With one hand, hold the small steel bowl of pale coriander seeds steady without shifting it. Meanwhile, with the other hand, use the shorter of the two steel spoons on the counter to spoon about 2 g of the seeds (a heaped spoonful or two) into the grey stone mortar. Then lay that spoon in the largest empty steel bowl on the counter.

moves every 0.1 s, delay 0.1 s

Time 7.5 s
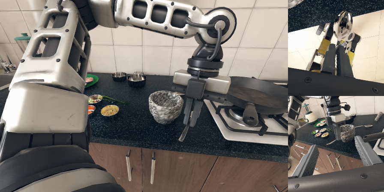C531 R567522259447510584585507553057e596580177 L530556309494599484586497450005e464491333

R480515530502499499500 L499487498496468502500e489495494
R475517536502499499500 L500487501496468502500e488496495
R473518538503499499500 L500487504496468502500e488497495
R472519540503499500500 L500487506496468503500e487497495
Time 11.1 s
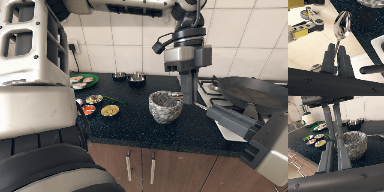C531 R536540304444503583583500556008e580591210 L529543314512596474584504555023e450487327

hold
L499498500
L499493502
L498485504
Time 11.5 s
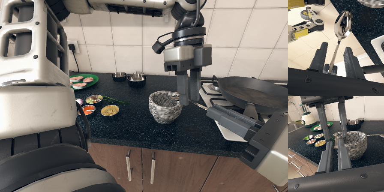C531 R536540304444503583583500556008e579591210 L529542314512596474584504555032e450487327

L496476507500501499500
L489479511503507498540
L479495515509517495540e478516505
L472509517513523492540
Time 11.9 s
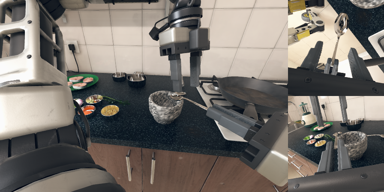C531 R536540304444503583583500556008e579591210 L525534318513596476587500548065e448486326

L470515517514526491523
L471516517514526491500
L471517516514526491500
L470517516514526492500
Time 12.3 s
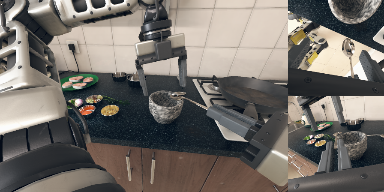C531 R536540304444503583583500556008e580591210 L511541326522597492598479505095e430507331

L471516516515527492500
L472516516515527492500
L472517515514526492500e504593505
R498501501 L473516514514525492500e505579494
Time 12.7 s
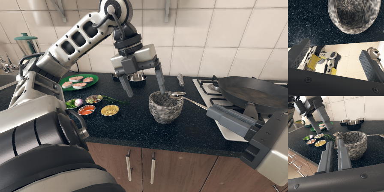C531 R536540304444503583583500556008e580591210 L499548333534594502587469462095e426543334

R493501502500499500500 L473516514513524492500e492556480
R485502505498498499500 L472515514513524493500e482541472
R474505509496497497500 L471515514514525493500e480535467
R464507512495496496500 L471515514515526492500e484533465
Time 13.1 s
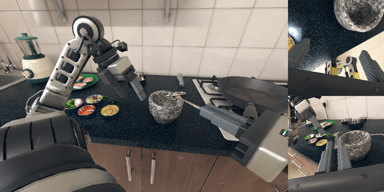C531 R530541306442506581581500558008e578590214 L488555339547588505563471428095e421564324

R458508514494496495500 L471516514514526491500e485528464
R455508515494495495500 L471516514514527491500e484520464
R454509515494495495500 L471515513515527492500e483511466
R456509515494495495500 L472515512515526492500e483505469
